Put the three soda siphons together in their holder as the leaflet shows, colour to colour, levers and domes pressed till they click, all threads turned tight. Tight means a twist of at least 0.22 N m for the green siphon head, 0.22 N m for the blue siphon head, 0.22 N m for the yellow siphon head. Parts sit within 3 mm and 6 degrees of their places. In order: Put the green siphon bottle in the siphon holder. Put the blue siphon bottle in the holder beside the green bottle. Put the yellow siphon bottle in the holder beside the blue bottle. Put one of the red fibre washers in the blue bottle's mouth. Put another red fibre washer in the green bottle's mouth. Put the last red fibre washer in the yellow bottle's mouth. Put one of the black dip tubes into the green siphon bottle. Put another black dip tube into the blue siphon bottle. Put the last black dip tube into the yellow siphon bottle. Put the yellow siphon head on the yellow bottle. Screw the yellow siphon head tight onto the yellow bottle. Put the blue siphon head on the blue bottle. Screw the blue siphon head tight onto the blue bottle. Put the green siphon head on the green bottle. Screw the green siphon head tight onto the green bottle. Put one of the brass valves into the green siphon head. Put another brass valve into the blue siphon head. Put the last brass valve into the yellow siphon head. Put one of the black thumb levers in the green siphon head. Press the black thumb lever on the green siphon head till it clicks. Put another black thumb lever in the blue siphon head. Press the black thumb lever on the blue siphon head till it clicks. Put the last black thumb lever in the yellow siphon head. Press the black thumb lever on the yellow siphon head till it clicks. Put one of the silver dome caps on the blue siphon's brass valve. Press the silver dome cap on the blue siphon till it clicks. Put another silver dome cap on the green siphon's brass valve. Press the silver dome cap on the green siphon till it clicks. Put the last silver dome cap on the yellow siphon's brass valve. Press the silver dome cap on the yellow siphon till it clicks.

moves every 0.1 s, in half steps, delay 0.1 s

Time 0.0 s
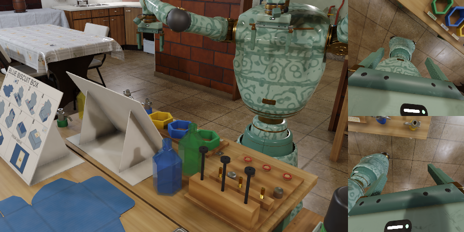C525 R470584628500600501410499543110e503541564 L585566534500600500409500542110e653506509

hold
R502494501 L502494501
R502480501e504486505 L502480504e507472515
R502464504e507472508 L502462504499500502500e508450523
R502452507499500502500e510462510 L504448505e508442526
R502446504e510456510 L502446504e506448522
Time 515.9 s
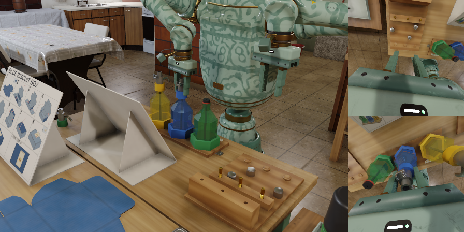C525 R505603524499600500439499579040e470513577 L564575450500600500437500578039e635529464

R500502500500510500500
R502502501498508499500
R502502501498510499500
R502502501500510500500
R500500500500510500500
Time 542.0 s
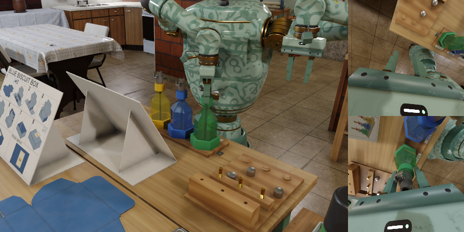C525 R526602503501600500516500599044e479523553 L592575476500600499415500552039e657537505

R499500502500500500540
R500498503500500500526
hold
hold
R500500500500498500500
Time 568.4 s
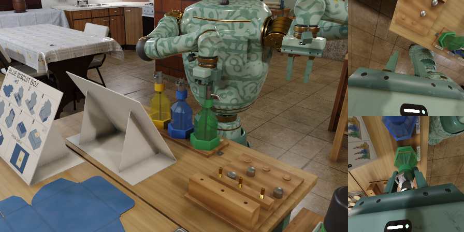C525 R526604504501600500570499571040e473566549 L592575476500600499415501552039e657537505

R502500501504608501500
R500502503504608501500e497468498
R500502503503610500500
R500502503503608500500
R500502500503608500500
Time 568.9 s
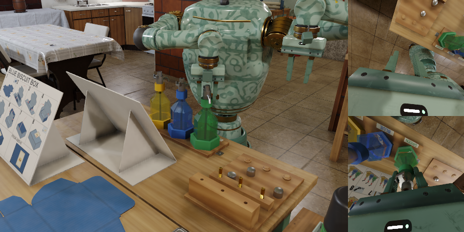C525 R526604504500600500597500478040e471556549 L592575476500600499415500552039e657537505

R500502500503606500500
R500502500503606500500
R499502502503606500500
R499502502503608500500
R499502502504608501500
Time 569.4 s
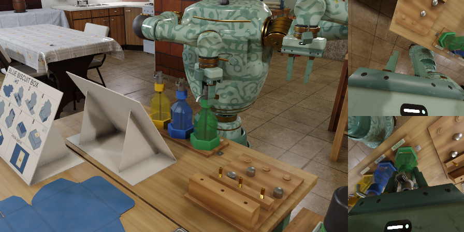C525 R526604503501600500534500406040e471545549 L592575476500600500415500552039e657537505

R499502502504608501500
R498502503504606501500
R499504504503606502500
R499504504506608502500
R498504506506608502500
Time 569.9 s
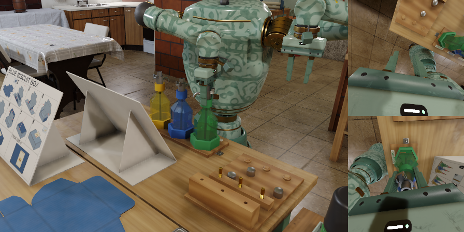C525 R526604503501600499438500421040e473535550 L592575476500600500415500552039e657537505

R500504507504608501500
R500504507504600501500
R501504506504562501500
hold
R501504506503502500500
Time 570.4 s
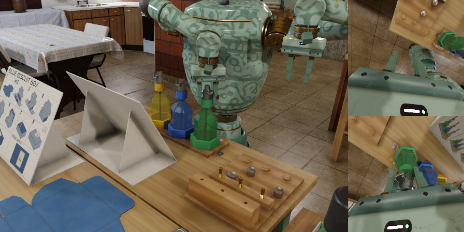C525 R526604503500600500401500489040e478526552 L592575476500600500415500552039e657537505

hold
hold
R502504507503502500500e504496501
R501504508503506500500
R501502508503508500500
R501502508503508500500
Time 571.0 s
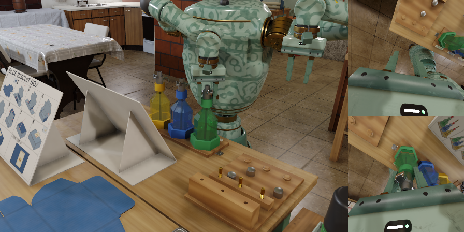C525 R526604503501600499400500493040e478525552 L592575476500600500415500552039e657537505

R501502508503508500500
R501502508504506501500
R501502508504508501500
R502502507503508500500e497508498
R502502507503508500500
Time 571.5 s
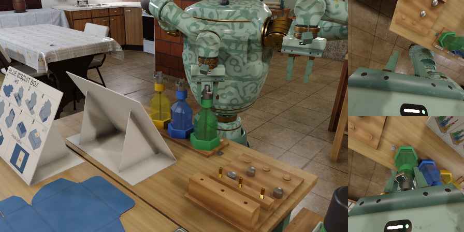C525 R526604503501600500400501502040e479524552 L592575476500600500415500552039e657537505

R502502507503508500500e495512496
R502502507503508500500
R501502506503508500500
R501502506503508500500
R502502507503508500500
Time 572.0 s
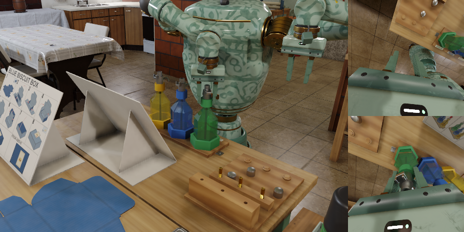C525 R526604503501600499401501511040e478525552 L592575476500600500415500552039e657536505

R502502507503508500500
R502502507503506500500
R502502507503508500500
R502502507503508500500
R502502507503506500500
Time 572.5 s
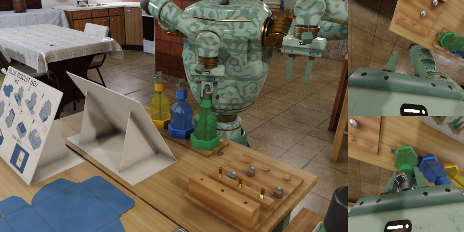C525 R526604503501600499402501520040e478524552 L592575476500600500415500552039e657536505

R499498502500498500500
hold
hold
R502498501
hold
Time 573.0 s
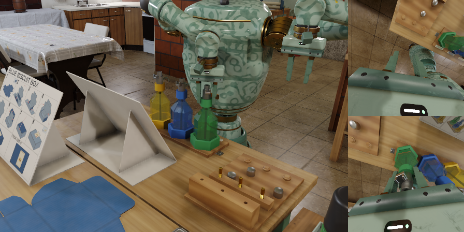C525 R526604503501600500402501521040e478524552 L592575476500600500415500552039e657537505

R500498503499496502500
R499498502500494500500
R499498502500490500500
R499498502499488502500
R500498503499488502500
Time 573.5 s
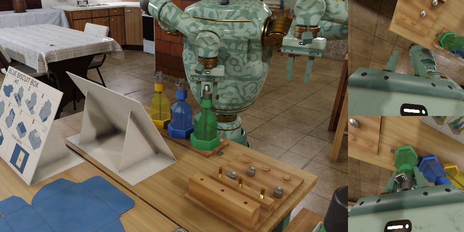C525 R526604503501600500401501517040e478525552 L592575476500600500415500552039e657536505

R500498503500486500500
R499498502500484500500
R499498502500484500500
R499498502500482500500
R500498503500480500500
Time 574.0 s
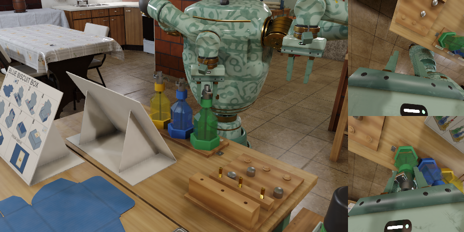C525 R526604503501600499400501504040e477526552 L592575476500600500415500552039e657536505

R502498501499466502500
R502498501499440502500
R499498502499422502500
R499498502498416499500
R499498502498416499500
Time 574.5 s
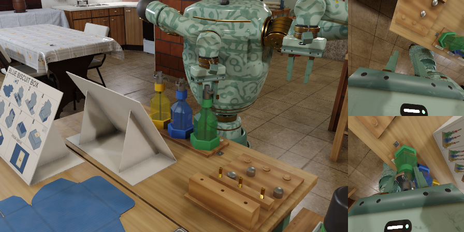C525 R526604503500600499408500461040e475531551 L592575476500600500415500552039e657537505

R500496500499414502500
R500496500499430502500
R500498500500464500500
hold
hold
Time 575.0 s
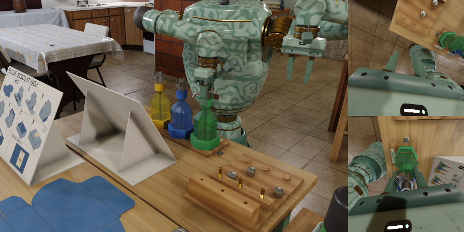C525 R526604503501600500449500414040e472538550 L592575476500600500415500552039e657536505

R499498502497500500510
R499498502497500500504
hold
hold
R502498501500500500531
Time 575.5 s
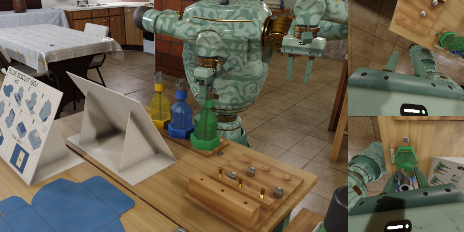C525 R525604503500600499450499414044e471538550 L592575476500600500415500552039e657536505

R502498504
R504498505
R504500505
R504500505
hold
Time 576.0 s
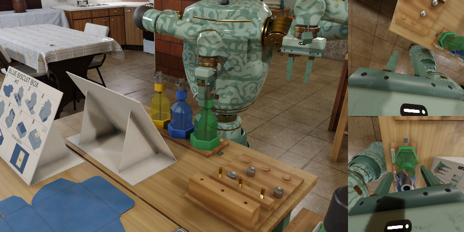C525 R526604504500600499450499414075e472538550 L592575476500600500415500552039e657536505

hold
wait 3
R500498500500500500470
hold
hold
R500500503
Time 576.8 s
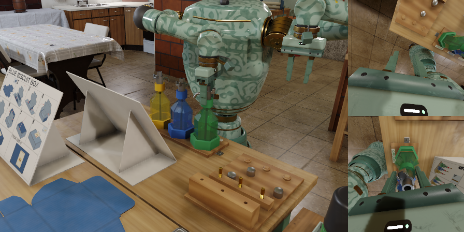C525 R526604504500600499450499414049e472538550 L592575476500600500415500552039e657536505

R500500503500500500530
hold
hold
hold
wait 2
R502498501500500500467
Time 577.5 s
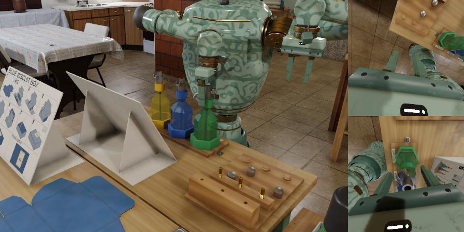C525 R526604504500600499450499414075e472538550 L592575476500600500415500552039e657536505

hold
hold
hold
R500500503500500500533
hold
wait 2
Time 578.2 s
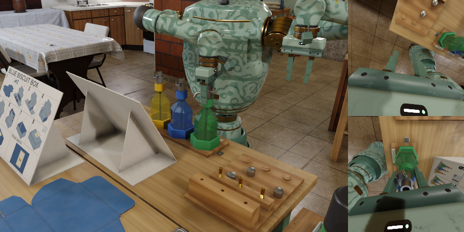C525 R526604504500600499450499414042e472538550 L592575476500600500415500552039e657536505

hold
hold
hold
hold
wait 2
R498498499
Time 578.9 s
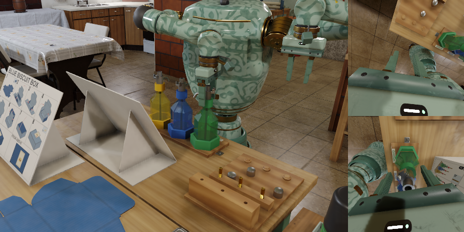C525 R526604504500600499450499414075e472538550 L592575476500600500415500552039e657536505

R498498496500500500481
R498500496
R500500497
hold
R500498500
